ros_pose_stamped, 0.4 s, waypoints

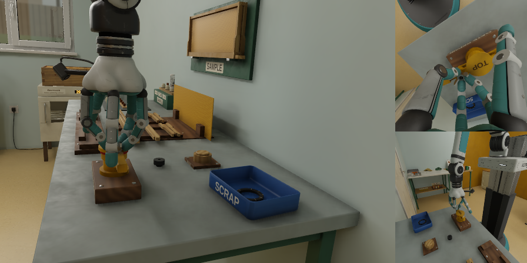R 483 56 103, 0 0 -100, 100 3 0, 15, tips 0 -15 146, 100 -32 140, 10 11 147, -9 14 147, -88 -29 145. Base. Camera 371 -467 257, 45 86 -24, 89 -45 6
pose: {position: {x: 0.4835, y: 0.0558, z: 0.1028}, orientation: {x: -0.696, y: -0.718, z: 0.000, w: 0.001}}
gripper: {position: 0.0154}
thumb: {thumb_x: 0.0000, thumb_y: -0.0150, thumb_z: 0.1461}
index: {index_x: 0.0999, index_y: -0.0320, index_z: 0.1401}
middle: {middle_x: 0.0104, middle_y: 0.0114, middle_z: 0.1467}
ring: {ring_x: -0.0088, ring_y: 0.0141, ring_z: 0.1470}
little: {little_x: -0.0884, little_y: -0.0288, little_z: 0.1449}
base: {forward: 0.0000, left: 0.0000, turn_left: 0.000}

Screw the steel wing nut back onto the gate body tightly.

pose: {position: {x: 0.4943, y: 0.0619, z: 0.1052}, orientation: {x: -0.696, y: -0.718, z: 0.000, w: 0.001}}
gripper: {position: 0.0298}
thumb: {thumb_x: 0.0000, thumb_y: -0.0244, thumb_z: 0.1463}
index: {index_x: 0.1049, index_y: -0.0340, index_z: 0.1361}
middle: {middle_x: 0.0147, middle_y: 0.0197, middle_z: 0.1462}
ring: {ring_x: -0.0145, ring_y: 0.0203, ring_z: 0.1467}
little: {little_x: -0.1011, little_y: -0.0328, little_z: 0.1384}
base: {forward: 0.0001, left: 0.0000, turn_left: 0.000}
